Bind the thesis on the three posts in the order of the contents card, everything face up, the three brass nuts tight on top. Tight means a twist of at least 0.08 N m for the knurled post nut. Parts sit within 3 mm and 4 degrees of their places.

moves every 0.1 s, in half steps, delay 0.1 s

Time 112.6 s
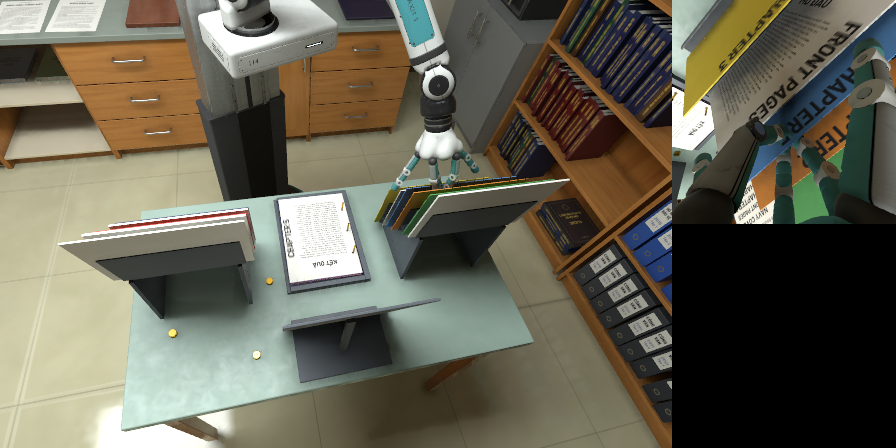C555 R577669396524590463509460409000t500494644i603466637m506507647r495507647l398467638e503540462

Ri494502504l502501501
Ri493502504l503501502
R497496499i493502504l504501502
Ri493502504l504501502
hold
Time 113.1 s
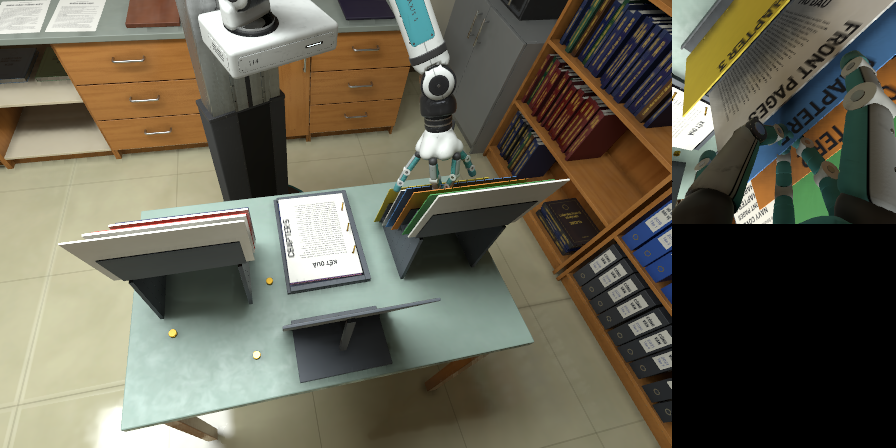C555 R577669396524590463508460409000t500494644i593470643m506507647r495507647l404469642e503540462

Ri496501502l504501502
Rl504501502
hold
R497486497504500501500t500517489l504501502
R498466492511498501500
R493446485516496503500
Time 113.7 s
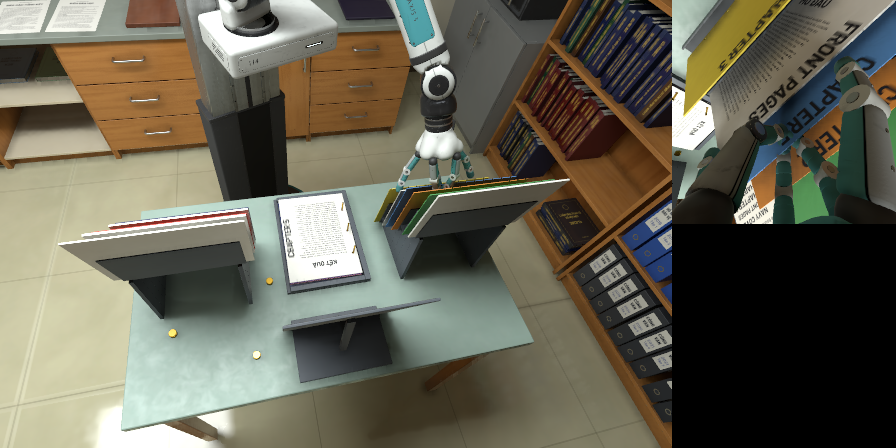C555 R577668396524590464509462408000t500494644i589471645m506506647r495507647l408470644e503540462

R484436482520496504500
R464442480517496501500
R436456479508498499500
R410470477
R395480475
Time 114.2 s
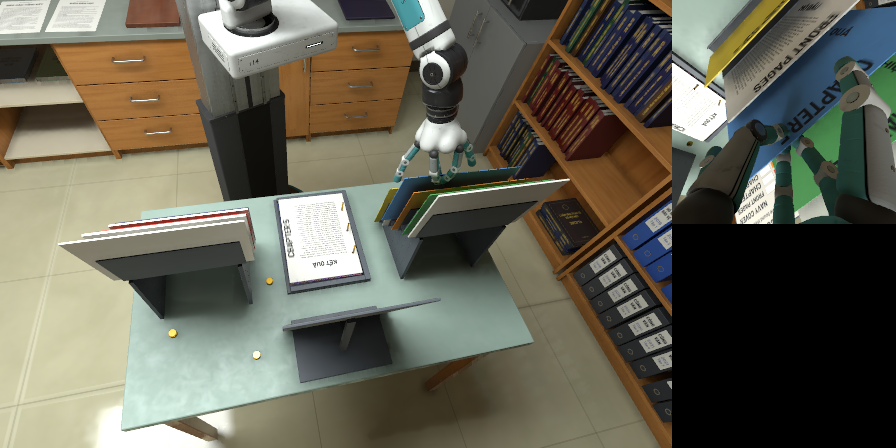C555 R567654391523595478512474404000t500494645i589471645m506506647r495506647l410470645e491533461

R391486475m485482483r515482483l501501500
R389490475501500502500
R389494475
R389496475
R388496478500500500500
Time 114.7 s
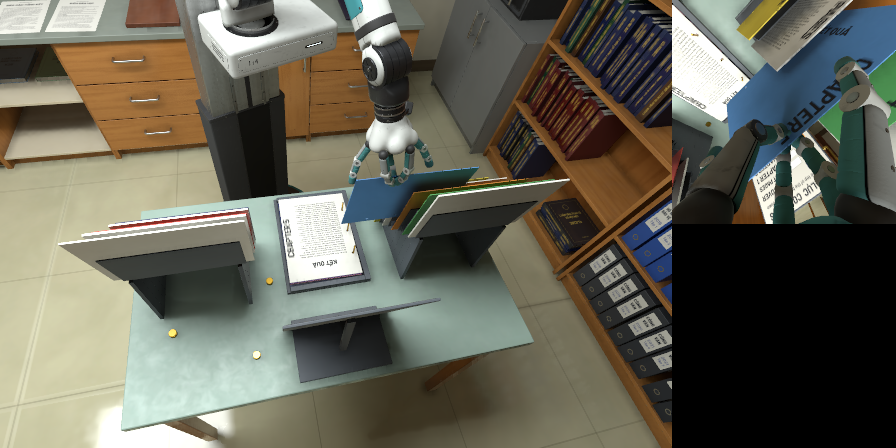C555 R538652384523595478512475404000t500494645i589471645m506506647r495506647l411471645e478527462

R388496478
R387496476
R387496476
R396496479503502501500
R411500485508506499500
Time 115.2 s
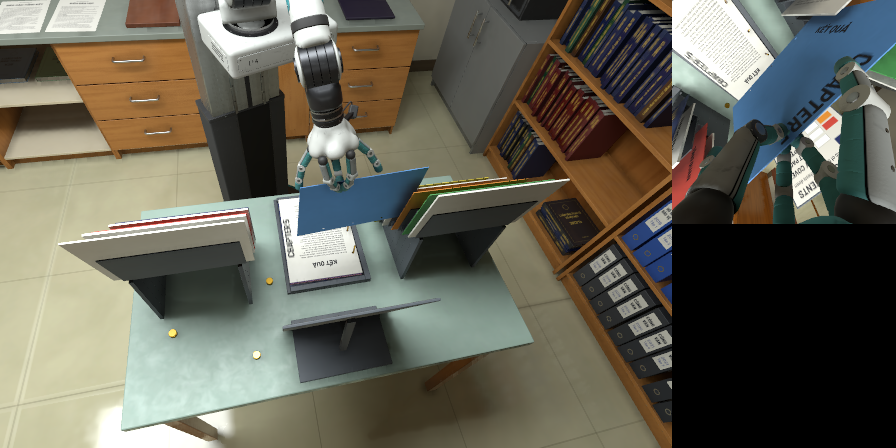C555 R509651378523595478512475404000t500494645i589471645m506506646r495506647l411471645e466524463

R432504491515512499500
R455506498522516497500m484484485r514483485
R472506503528518497500
R477508506530520496500
R475512508532522494500
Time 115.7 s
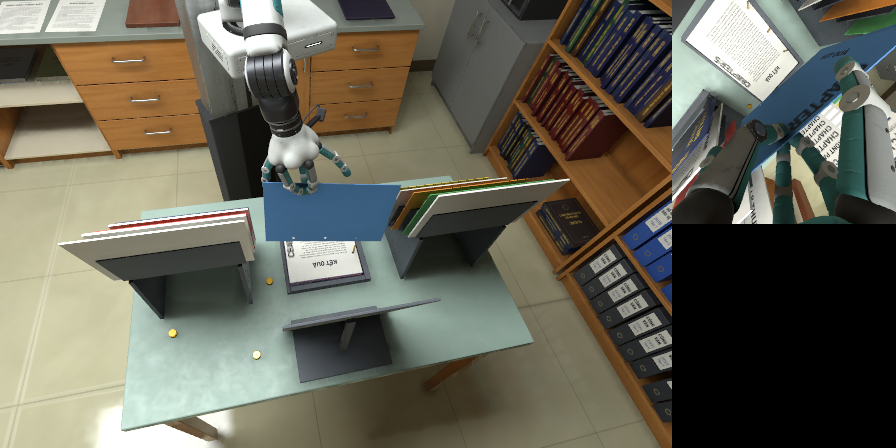C555 R495653377524597494499494400000t500493646i589471645m506505646r495505646l411471645e463527456

R476512510532522494500
R477512512532522494500
R477514514531522492500
R475518514531522492500
R476520518529522491500
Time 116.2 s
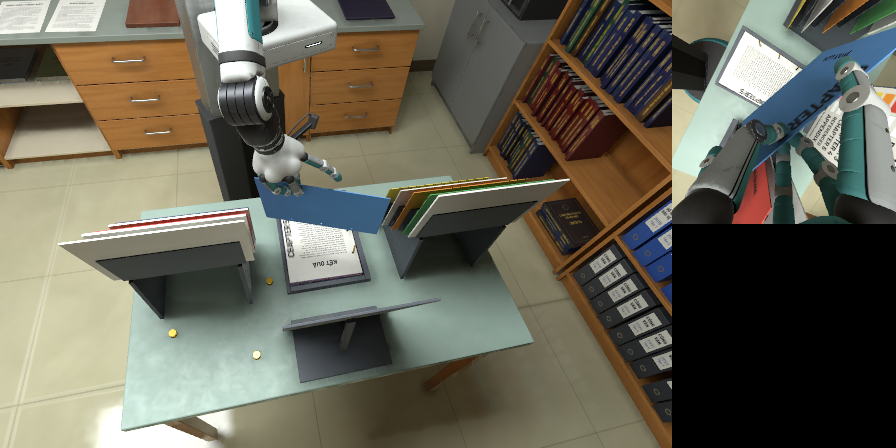C555 R490656380530594514481520404000t500493646i589471645m506505646r495505646l411471645e460531448

R476522523528522489500
R477526526527524487500
R476532531524526484500t500519486r515484485
R478536537522526482500
R478540543518526479500
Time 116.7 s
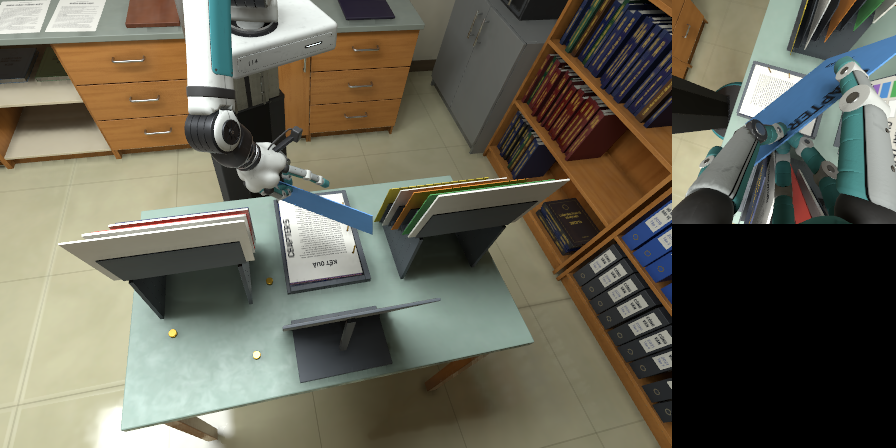C555 R484663386545584529465547419000t500493646i589471645m506505646r495505646l411471645e455538440

R479542547518526477500
R480544549518526477500
R479544547517526480500
R481544544516528478500
R481546544516528478500
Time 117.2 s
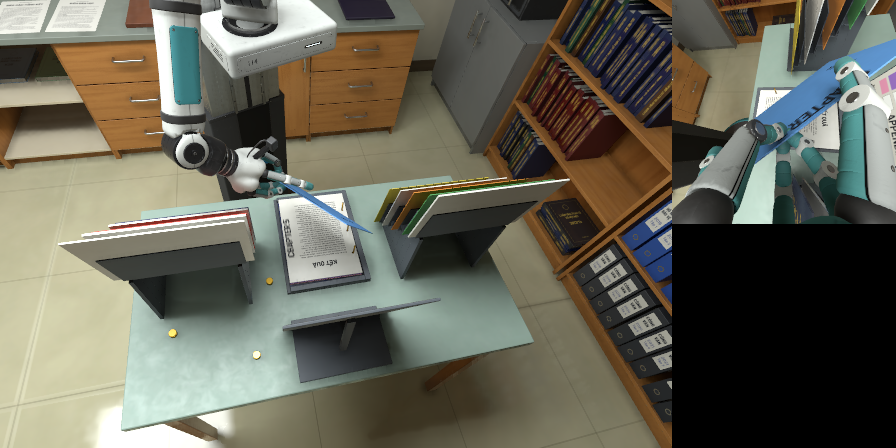C555 R479675398567568528458567438000t500493646i589471645m506505646r495505646l411471645e445545433

R480548542516526478500
R479550538516526478500
R480552536516528478500m484485485r515485486
R480552534516528478500
R481552531516526478500r513484486
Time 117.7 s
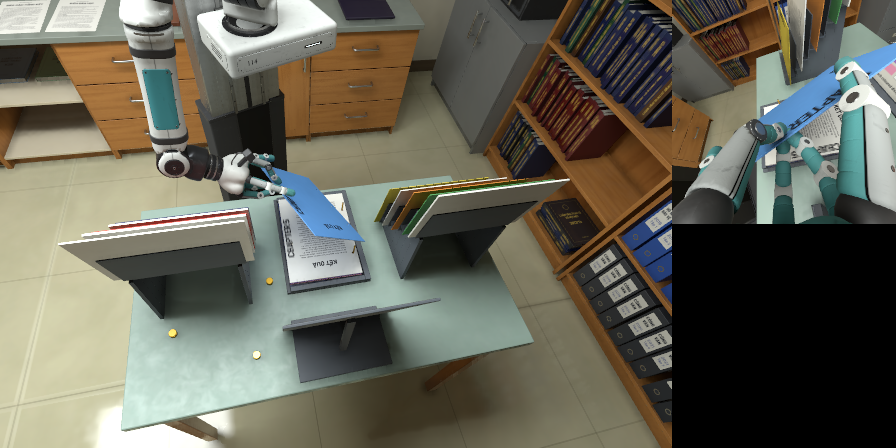C555 R474689409587547516462584463000t500493646i589471645m506505646r495505646l411471645e427564424

R481554531516526478500
R483556533517526480500
R484558535517526480500
R487550530515522482500m487484486
R491538524513518487500
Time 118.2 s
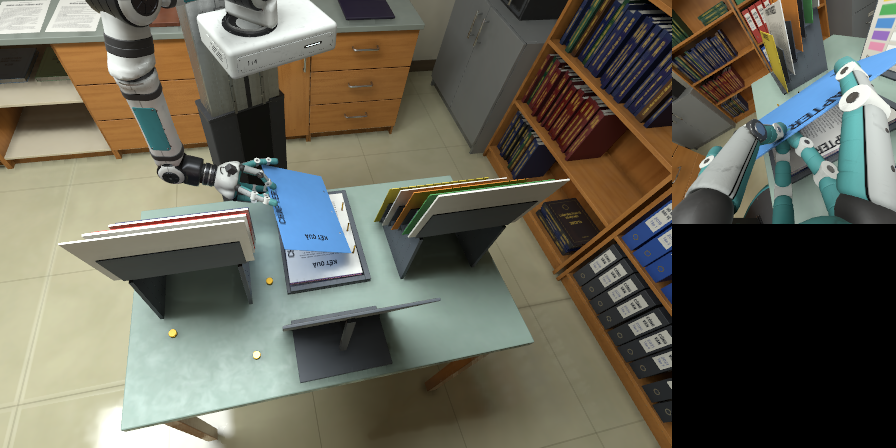C555 R470704416596527499473595485000t500493646i589471645m505505646r495505646l411471645e411587422

R497522516506512494500
hold
R501500504500500500500
hold
hold
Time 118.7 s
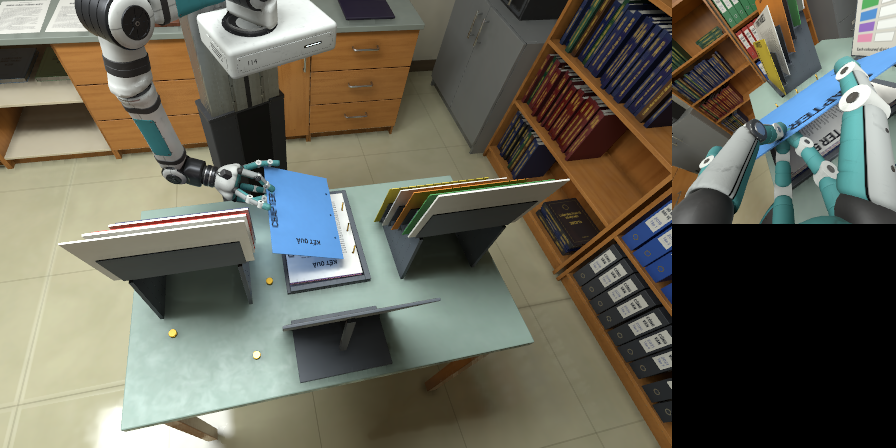C555 R469708419597523494477597491000t500492646i589471645m506505646r495505646l411471645e408592423

hold
hold
R503500503
hold
hold
hold
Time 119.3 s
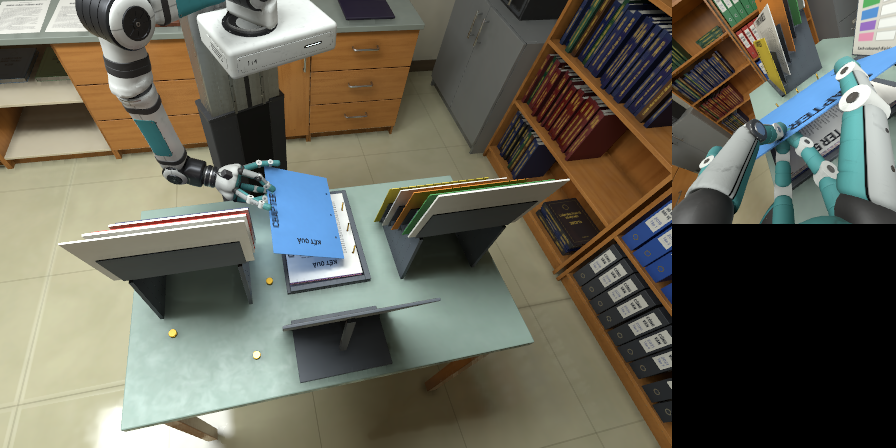C555 R469708419597523494476597491000t500492646i589471645m506505646r495505646l411471645e408592423

R512500492499498496500m486484485r514484485
R525502481
R538504473498498494500
R541504472498498494500
R539504483
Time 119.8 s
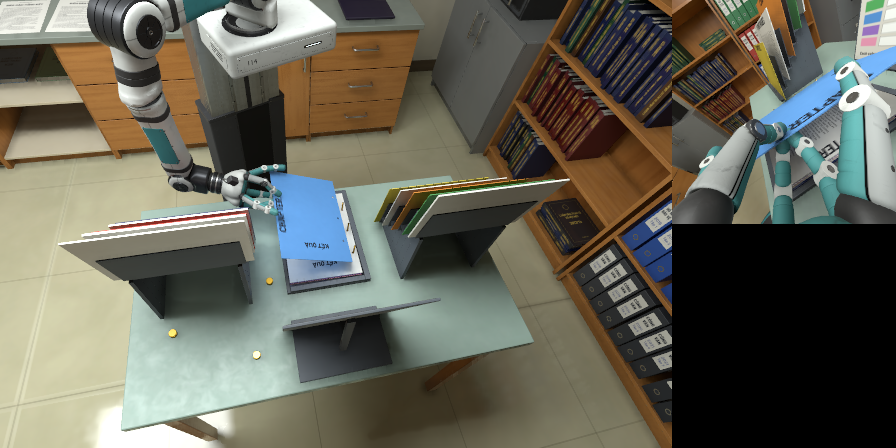C555 R476709413598520496480597490000t500492646i589471645m506505646r495505646l411471645e416595418

R533502498497500499500
R518500505
R506498504
hold
R499498503499500498500
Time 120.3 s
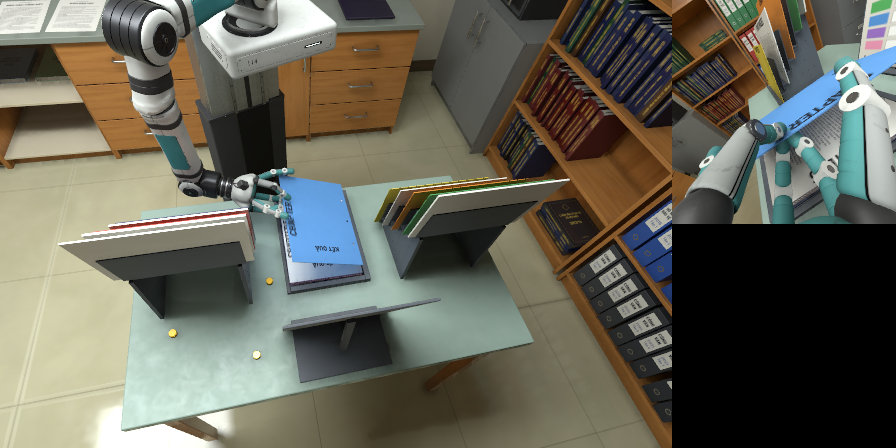C555 R481710413598519495480597489000t500492646i589471645m506505646r495505646l411471645e419596417

hold
hold
R503504501
R505510503
R505510503500500500500t500519487m486484486r515484485
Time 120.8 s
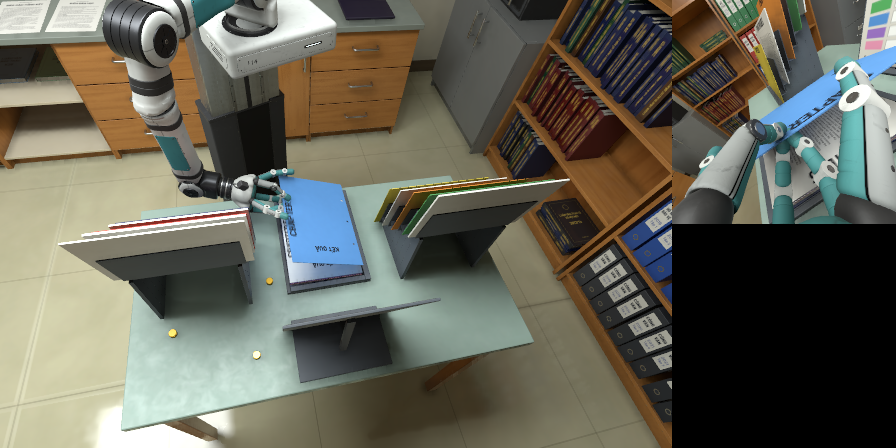C555 R481711413598519496481598489000t500492646i589471645m506505646r495505646l411471645e420598416

R503508503
R503506503
R503506503502500499500
R503506503r513484486
R503504503
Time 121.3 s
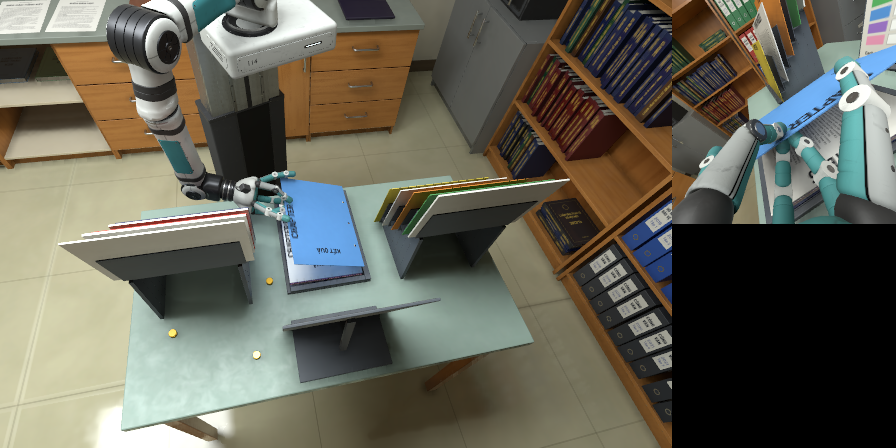C555 R482713413598519496481598490000t500492646i589471645m506505646r495504646l411471645e420600416

R503504501
R501506502
R498512501501500504500
R494520502502500506500
R494526502502500508500
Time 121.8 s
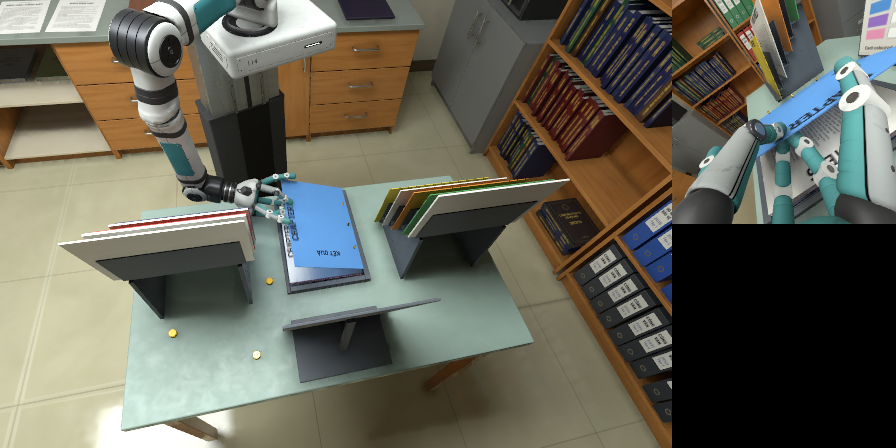C555 R482716413598521496479597491000t500492646i589471645m506505646r495504646l411471645e421601416

R494530502501502510500
R496534499502502512500
R496538501502500512500
R496536501501500510500
R496528501502500508500
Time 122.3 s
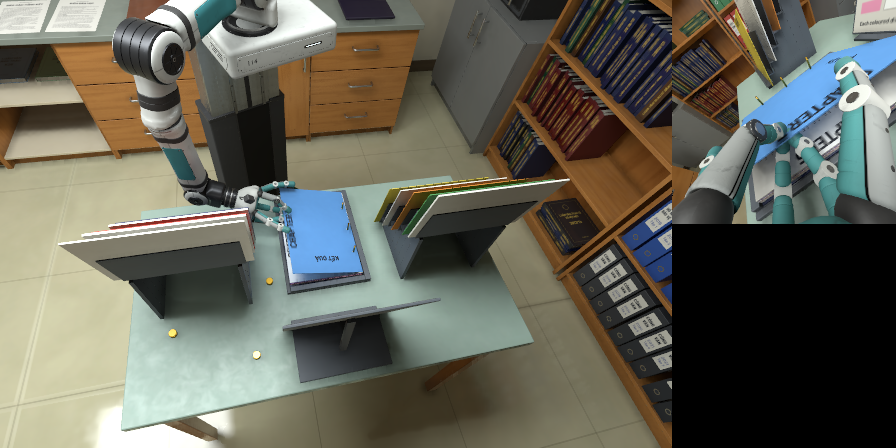C555 R481726413596529496470595493000t500492646i589471645m506505646r495505646l411471645e421605416

R498516501502500506500
Rt500518488m486484485r514484485
hold
hold
R501500502501502508500
R501504502501502516500
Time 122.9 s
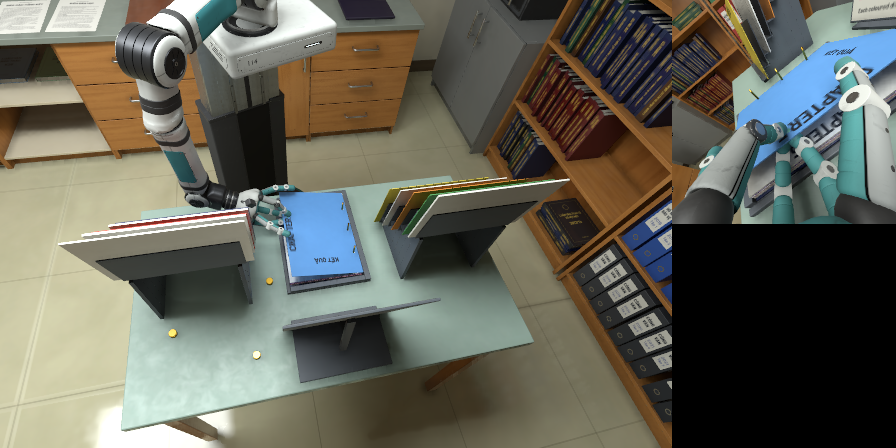C555 R480729413594533496467594494000t500493646i589471645m506505646r495505646l411471645e421606415

R501504502502500518500
R501504502502500520500
R501506502500500521500
R501506502500500521500t500516489r514483484
R501504502502500520500
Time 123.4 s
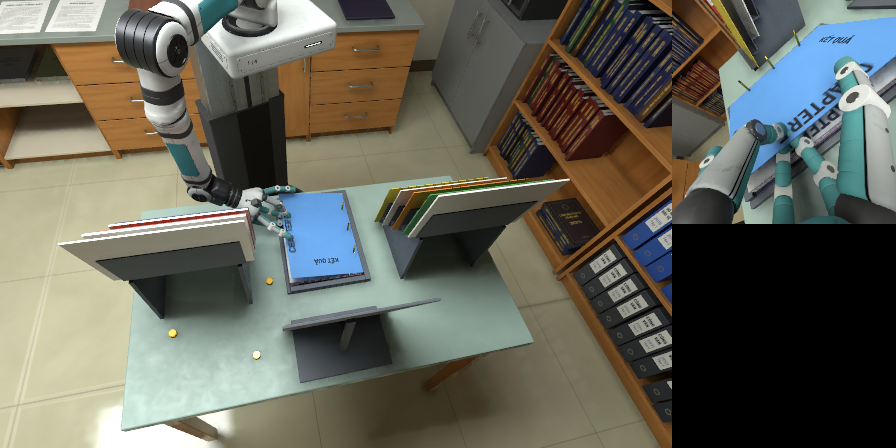C555 R480731413587549496451587496000t500493645i589471645m506506647r495505646l411471645e426598414

R501504502501500516500t500512492m489486488r511486488
R501502502501500510500t500504498m496495497r504495497
Rt500499500m500499500r500499500
Rm500500499r500500499
Rt500499500m500500499r500499499
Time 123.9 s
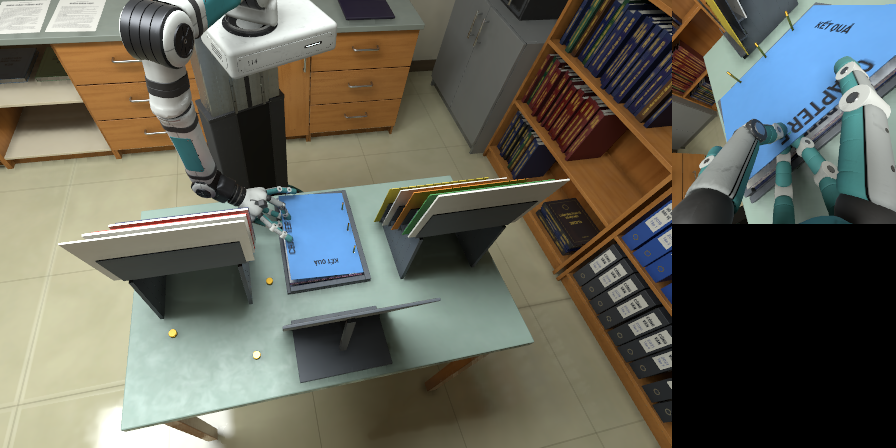C555 R480732413582557497443582497003t500492645i589471645m507508648r494508648l411471645e428595414

Rt500499500m500500499r500500499
Rt500496500m501501499r499501499
Rt500491501i508498496m504505499r496505499l492497496
Rt500490501i513496492m504506499l487496492
Rt500495501i513496492m502505500r498504500l487496492
Ri513496491m500502500l488496492
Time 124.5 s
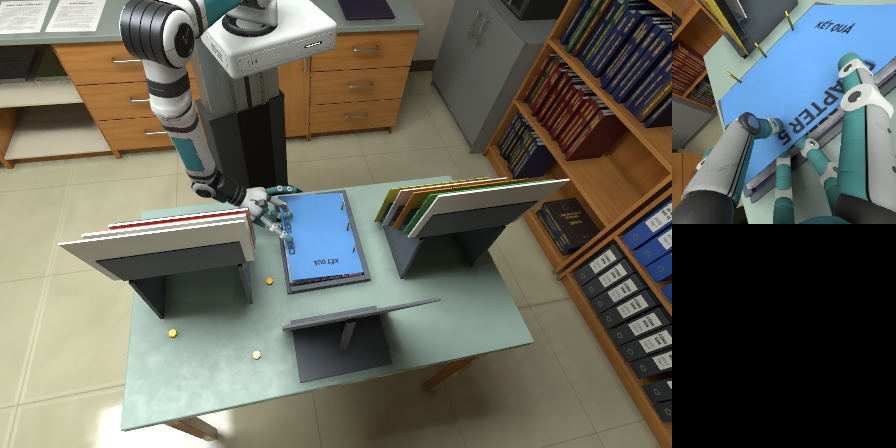C555 R480732413582557497443582497017t500483646i597468641m510513646r490512647l403468640e428595414

Ri510497492l491497494
Ri509497493l493498495
Ri506498495l493498495
Ri504499497
R497498503
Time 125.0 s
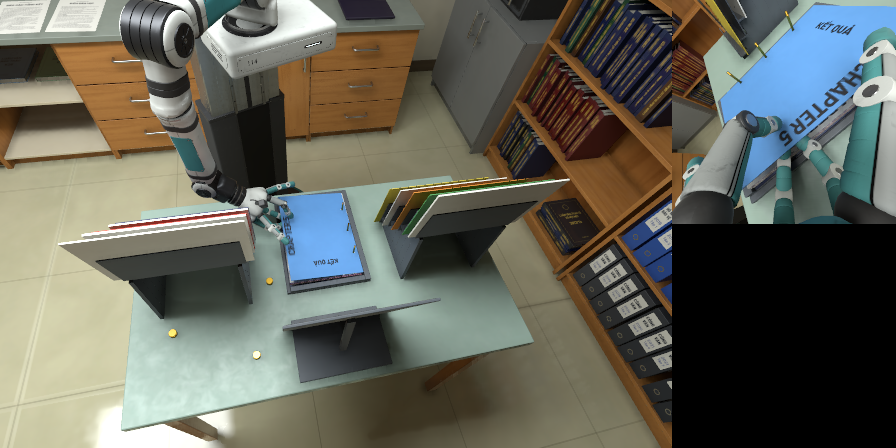C555 R480732413582557497443582497018t500483647i611464630m510514647r490514647l391464632e428595414

R484498509
R468496517
R458496520
R458492520
R471476516
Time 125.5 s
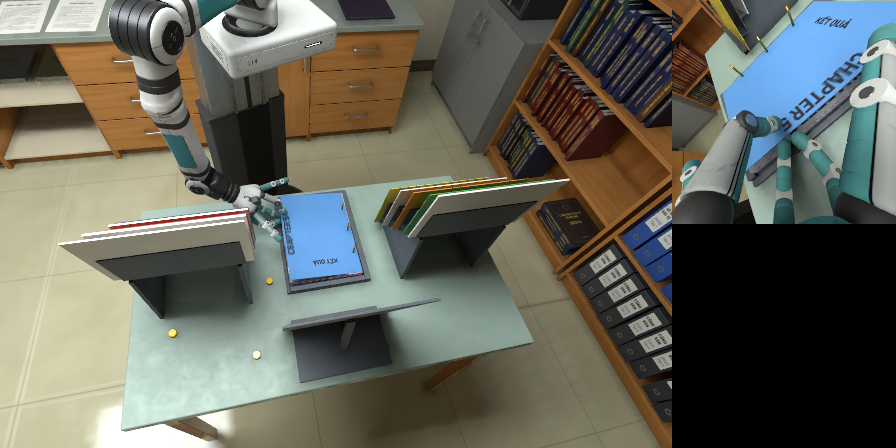C555 R473732416582557497443582497018t500483647i613464629m510514646r490514647l388464630e420594417

R485460511498498501500
R490450503493494504500
R485444494489488510500
R478436484483482514500
R472430480478478516500
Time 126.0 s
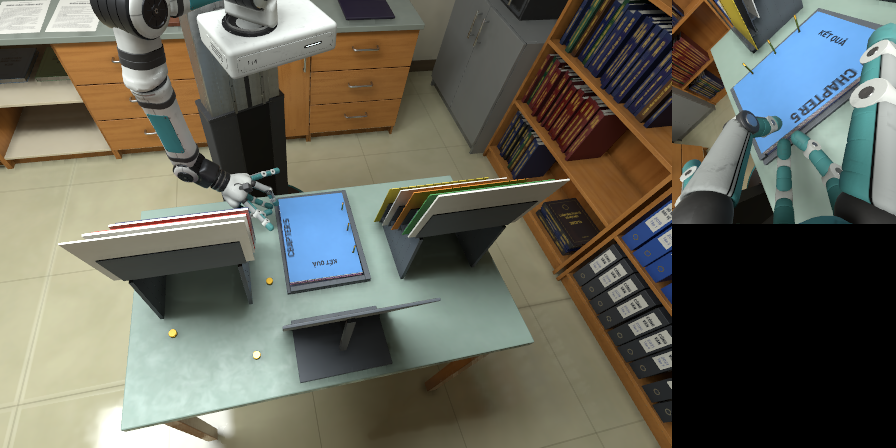C555 R468720416579561498439578489018t500483647i613464629m510514646r490514647l388464630e420578421

R469426476476476516500
R469426476476476516500
R469426474476476516500
R468426473476476518500
R469426468476476518500
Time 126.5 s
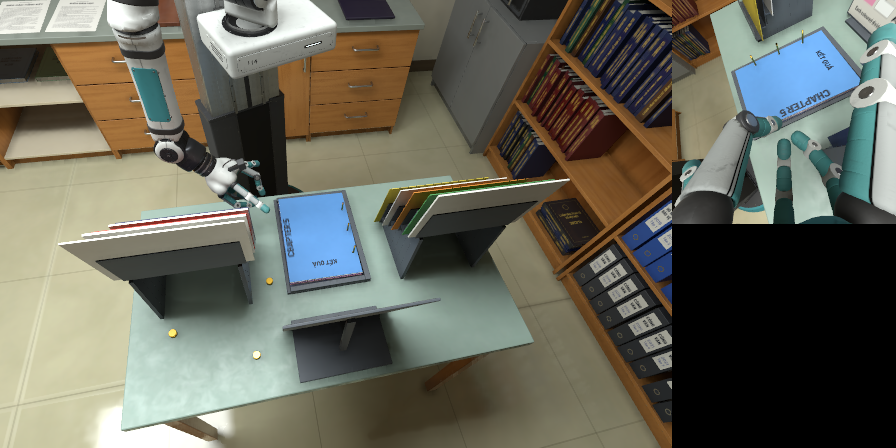C555 R459701409569573499433562458018t500483647i613464629m510514646r490514647l388464630e425554431

R469428468476476516500
R467428464476476516500
R466430461476476518500
R466434454476476518500
R467438450476476518500
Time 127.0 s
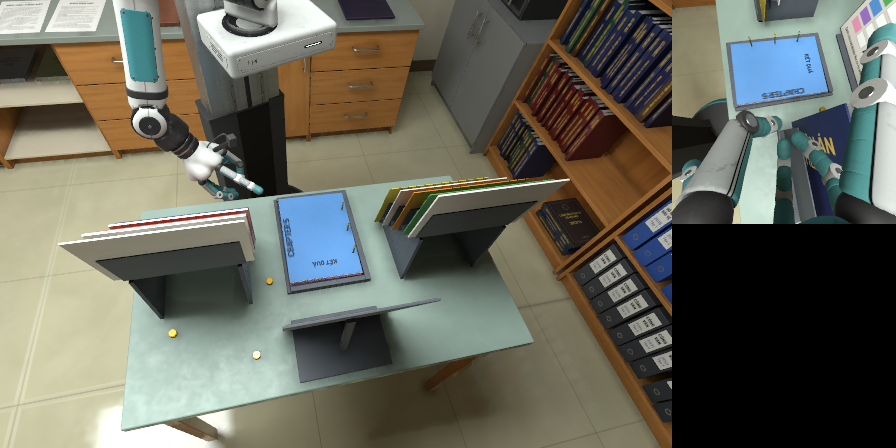C555 R449682399556583495437538432018t500483647i613464629m510514646r490514647l388464630e432537444

R467440445476474518500
R467442445476474518500
R466442442476476518500
R468442441478476518500
R468444441478474518500
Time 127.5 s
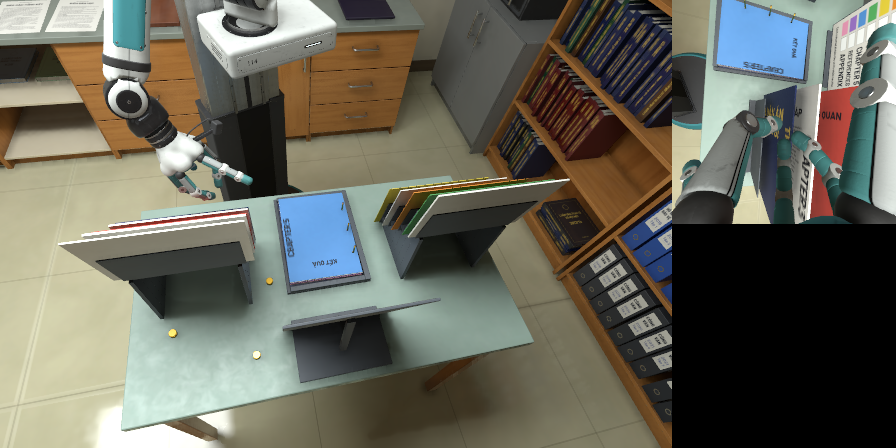C555 R440667383543590488451512413018t500483647i613464629m510514646r490514647l388464630e436531451

R468446439478474518500
R468444439478474518500
R468442441476474518500
R468444441476474518500
R468444441479476519500
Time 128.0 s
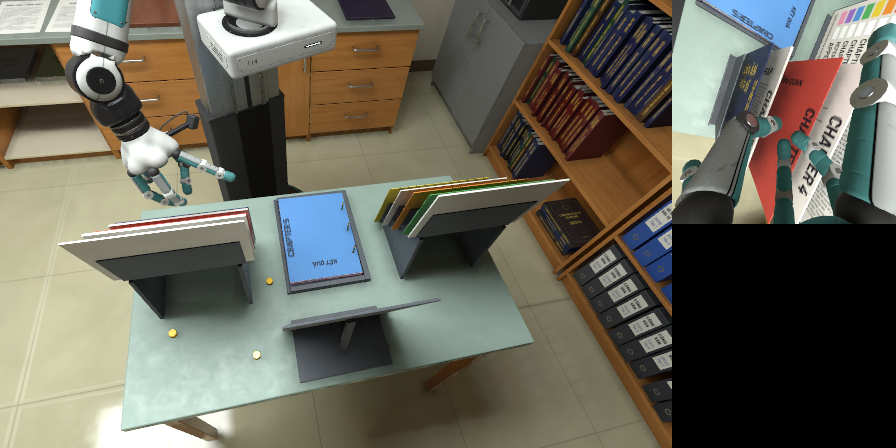C555 R430652366532592479475486404018t500483647i613464629m510514646r490514647l388464630e438529454

R468444439479476519500
R468444439479474519500
R466446442479474519500
R469448445481478519500
R476458457483482514500
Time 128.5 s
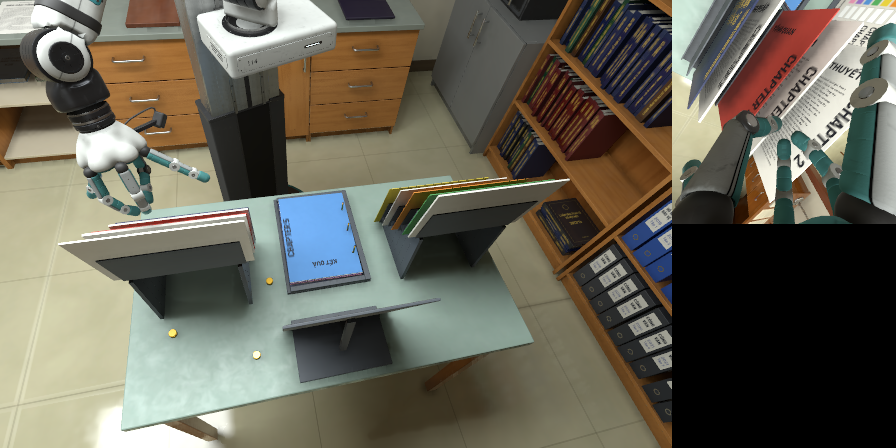C555 R421637349521592467502466406018t500483647i613464629m510514646r490514647l388464630e438529453

R484470471489486510500
R491484486494494506500
hold
hold
hold
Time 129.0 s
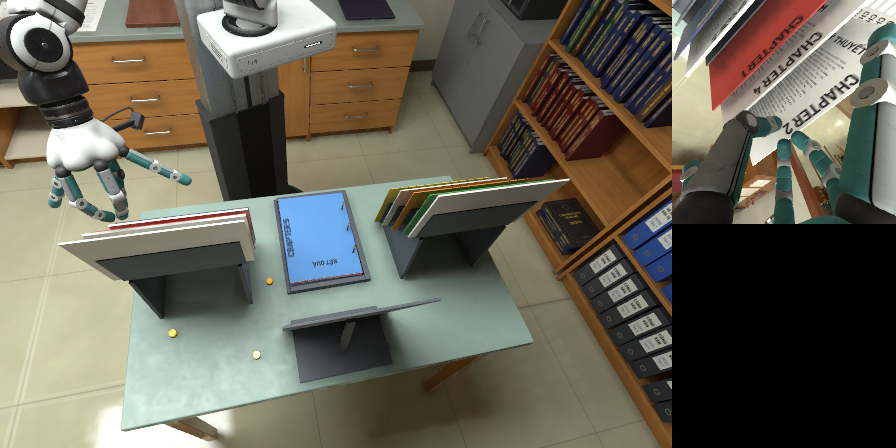C555 R418632343518591463512461409018t500483647i613464629m510514646r490514647l388464630e437530453

hold
R499514509
R497534516497500499500
R496550520
R495554518
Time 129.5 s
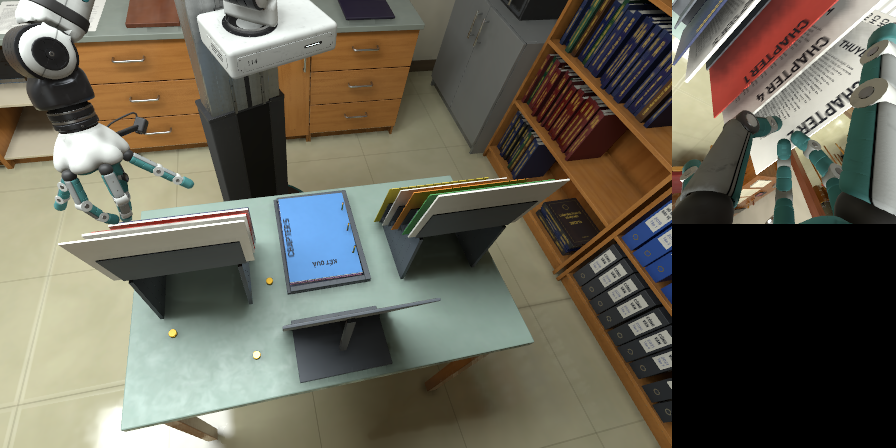C555 R417639345519591462512460409018t500483647i613464629m510514646r490514647l388464630e437530452

R499552515
R499548511
R499540509
R499532509
R499524509
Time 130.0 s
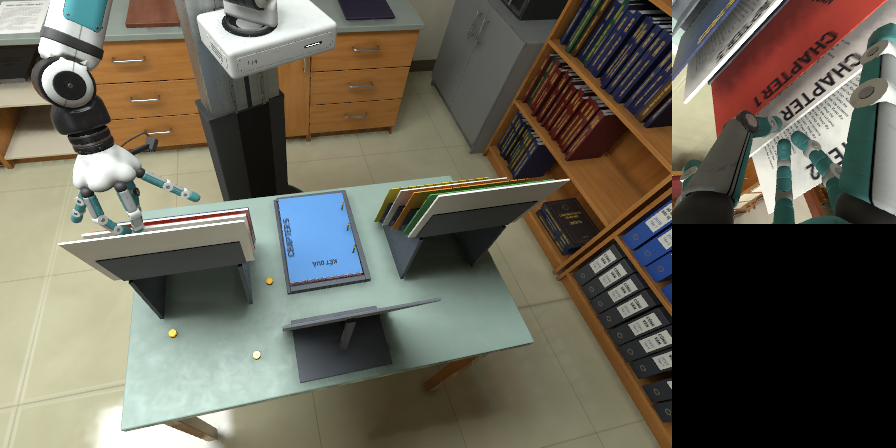C555 R417651348519591462512460409018t500483647i613464629m510514646r490514647l388464630e435533448

R499518509
R500510506
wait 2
Rt500502500m499499500r501498500
Rt500505500m497496500r503495500
Rt500505500
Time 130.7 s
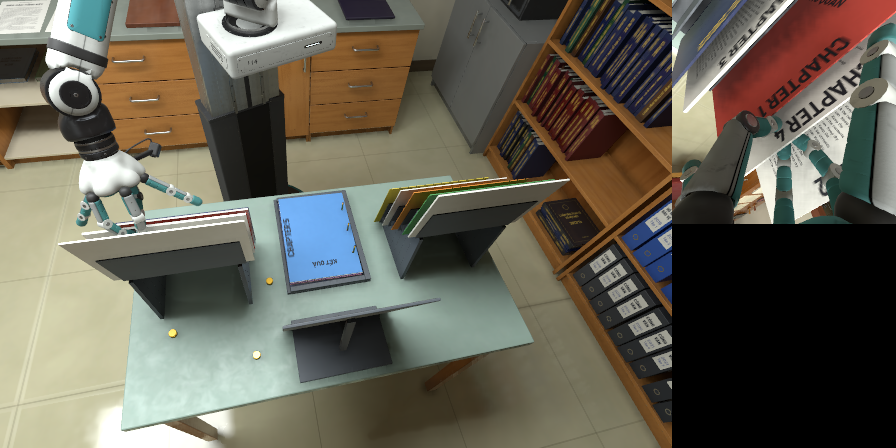C555 R417654348519591462512460409017t500484647i613464629m510514647r490513647l388464630e434534447

Rt500505500m497496500r504495499
Rt500505500m497495500r504495499
Rt500500499m497495500r501499499
Rt500505497m497496497r503495497
Rt500513492i497501502m493490492r508489492l503501503
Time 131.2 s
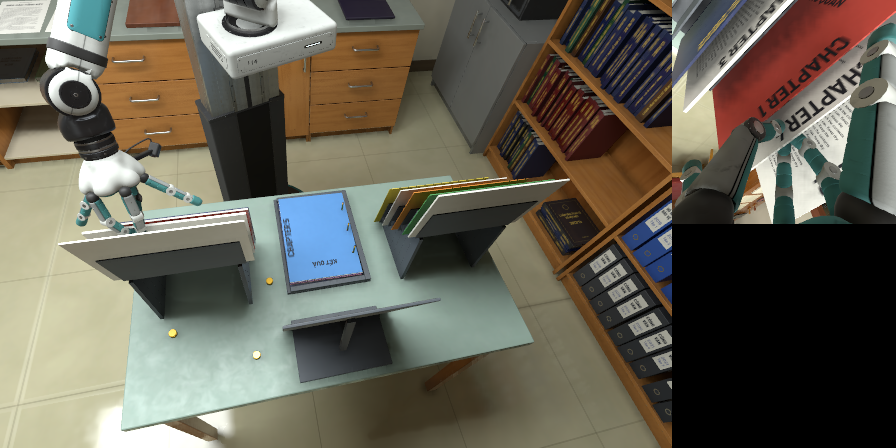C555 R417654348519591462512460409008t500488647i613464629m507509648r493510648l388464630e434534447

Rt500521486i494502505m489485487r512484487l506502505
Rt500522485i494502505m488484486r513483486
Ri494502505m488484486r513483486l506502505
Ri494502505l506502505
Ri494502505l506502505
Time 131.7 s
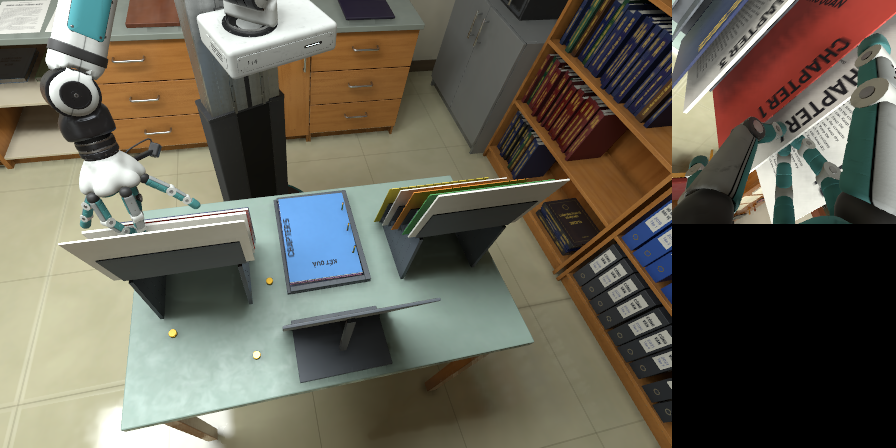C555 R417654349518591462512460409003t500491645i605466636m506508646r494508647l394466636e434534447

Ri494502504l506502504
Ri494502504l503501502
hold
Ri495501503l503501502
hold
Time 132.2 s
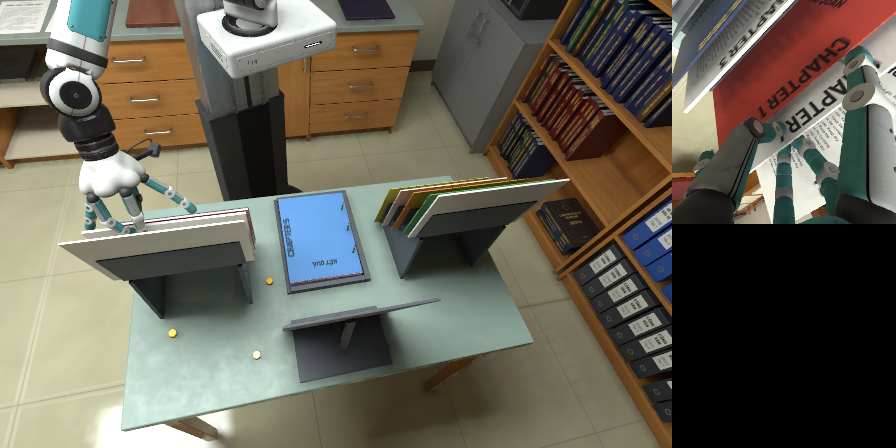C555 R417654348518591462512460409003t500491645i597469641m506508646r494508647l401468640e434534447

hold
hold
R501474497507498502500
R504450492514498504500
R511422488518498505500
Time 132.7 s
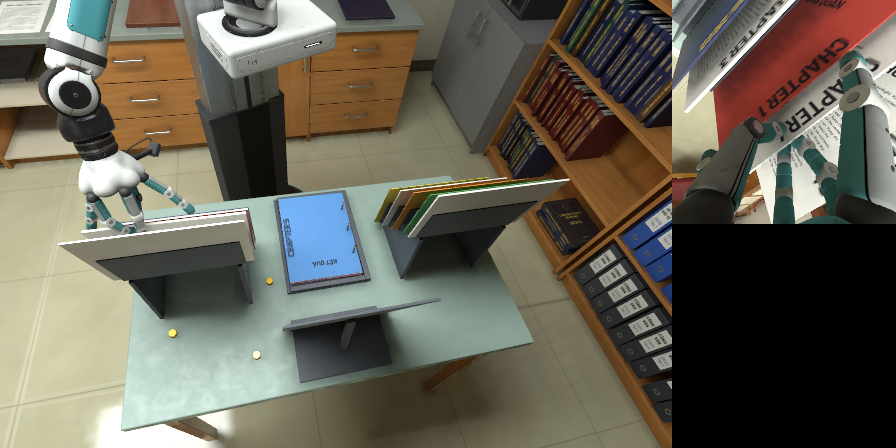C555 R417651348518592466513463408003t500491645i594469643m506508646r494508646l403469642e435534447

R523402488520498504500
R534390489
R544392494504498501500
R549394497
R552394498499500498500
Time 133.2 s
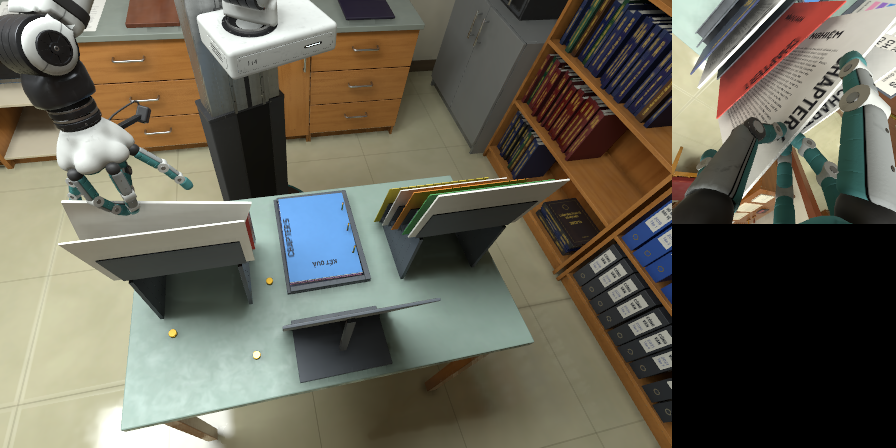C555 R425626345516596477515474404002t500492645i594469643m507508646r496508646l404469642e441529452

R549394497
R549396497
R547400497
R544406500502500499500t501519487i499501500m486486487l501500500
R538430513505504496500
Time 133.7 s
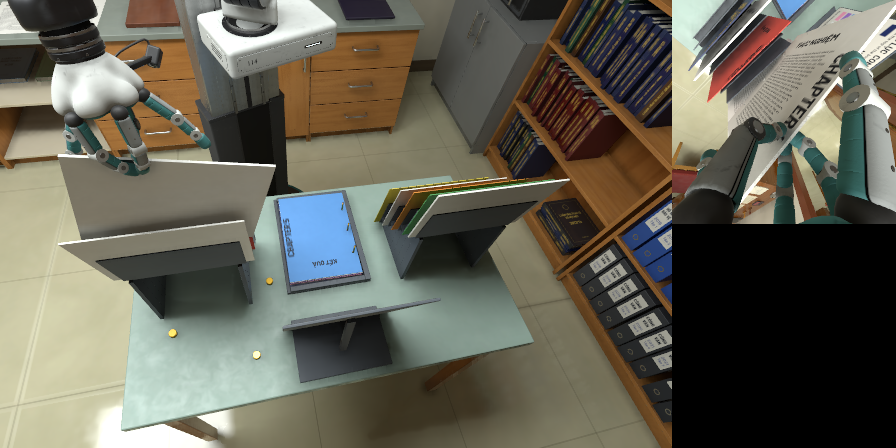C555 R438599343516596476515474405002t500492645i594469643m507507646r496508646l404469642e447526458

R533458529509510495500t501519487i498501501l501500501
R527490550516516493500t501519487i497501501l503501501
R524512568522520491500t501519487i496501502m486487488l502501501
R524526574526524489500t501520486l499500499
R525532576529524491500t501520486l502501501
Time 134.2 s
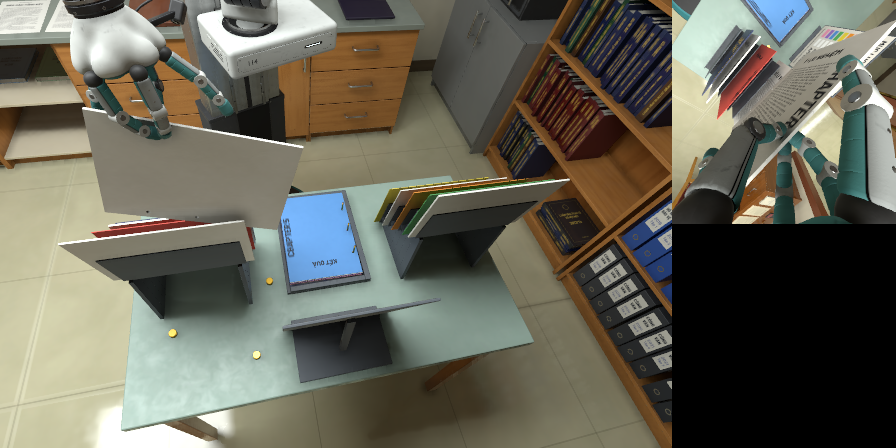C555 R447594355519597487500487401001t500491645i590471645m507507646r496507645l407470644e449523464

R524540572529524491500t501520486
R521546565529526491500t501520486
R517554560529526491500t502520486
R515562554527526491500t502520486m486488488l501500500
R514566550526526489500t502520486l501500500
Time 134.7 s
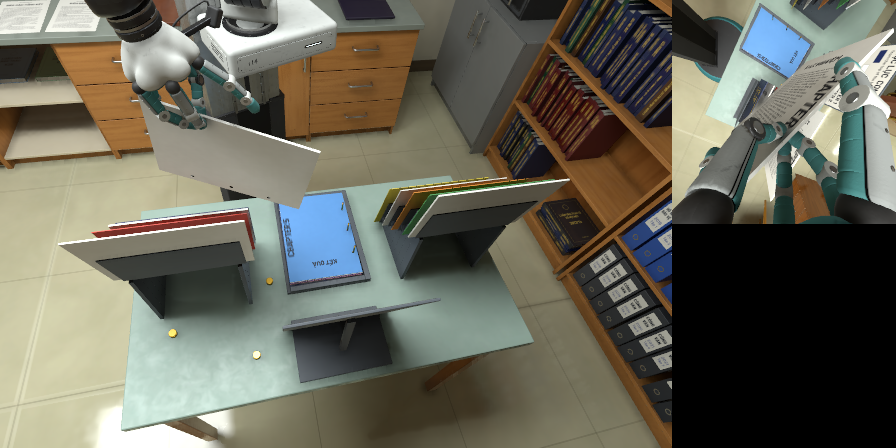C555 R452606371525597506479511403001t500491645i589471645m507507646r496507645l409471645e450522466

R514568548525526488500t502520485l501500500
R514570544525528486500t502520485r511486488l501500500
R514570542525528486500t502521485m487488489
R512572542522526484500t502521485
R511572541522526482500t502521485
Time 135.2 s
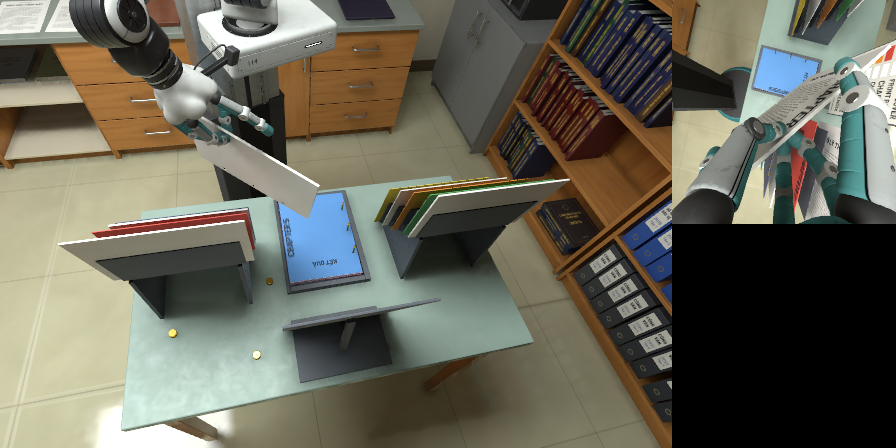C555 R457625383539590520458536417001t500491646i589471645m506507645r495506645l411471645e448524461

R511574541519528481500t502521484m488486487
R510574539518528479500t502521484
R509574539518526477500t502521484
R508576537515526476500t502521485m488486488
R508578537513526477500t502521485r511485488
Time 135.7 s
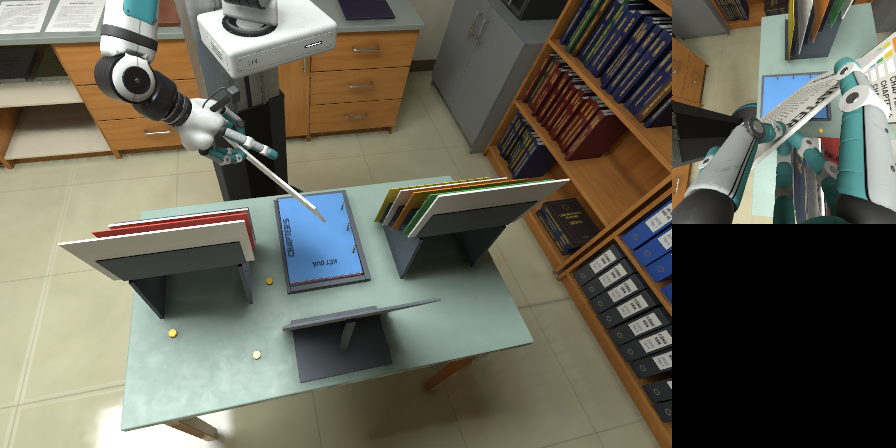C555 R462648395562575523448561440001t500491646i589471646m507506645r496506645l411471645e441531451

R508578537513528475500t502521485
R508578537511528475500t502521485
R508578537508526474500t502521485
R509578539508526472500t502521485
R508578537506528473500t502522485
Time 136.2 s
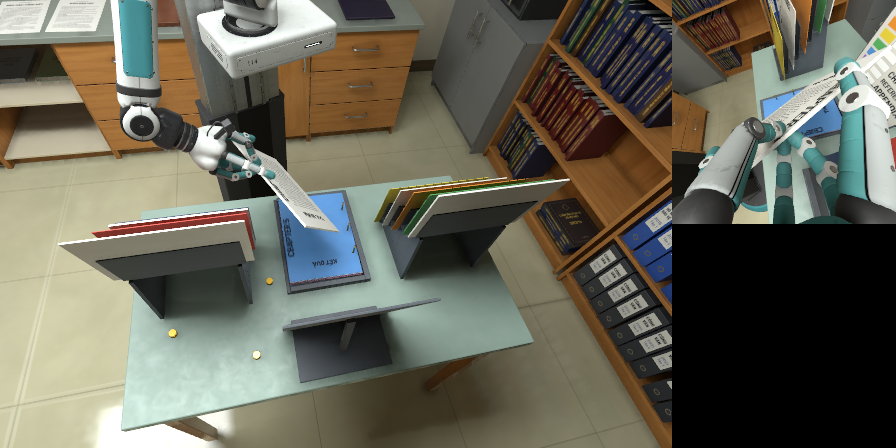C555 R465669404582557512452578460001t500491646i589471646m507506645r496506645l411471645e429544438

R510578537506528473500t502521485
R510578537506528473500t502522484
R512578536504528473500t502522484
R512576536504528473500t502522484
R512574536504526473500t502522484
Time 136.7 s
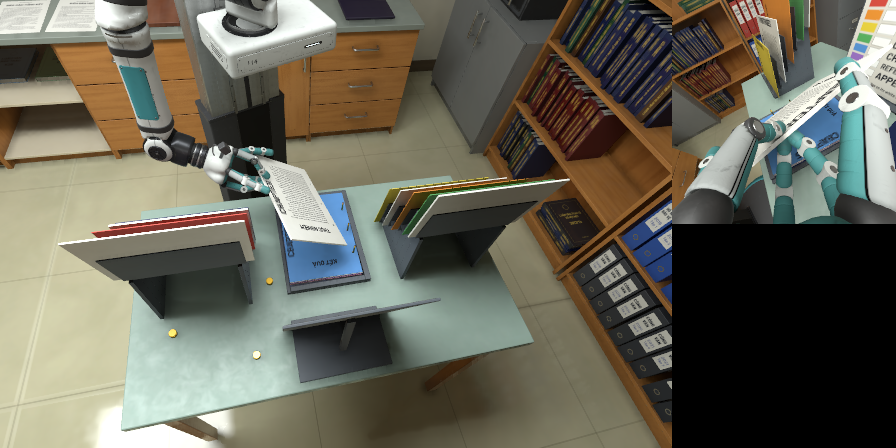C555 R468690412593535491464590476002t500490646i589471646m507506645r496506645l411471645e413570427

R511570534502526474500t502522484
R511556526501520479500t502522484
R508538518501514485500t502522484
R506518511500508494500t502522484
R502504506t502522484
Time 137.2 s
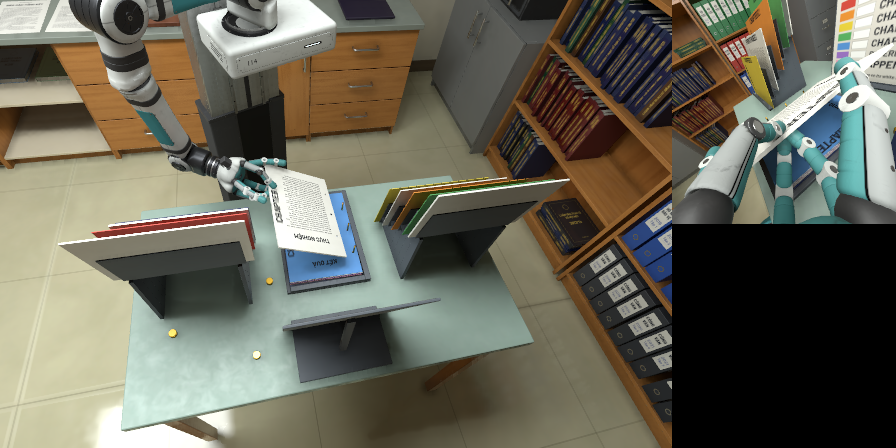C555 R471705418595518474478596484002t500490646i589471646m507506645r496506645l411471645e404593425

Rt502522484
Rt502522484r510484487
R501498502499500498500t502522484
Rt502522484
R508496498t502522484
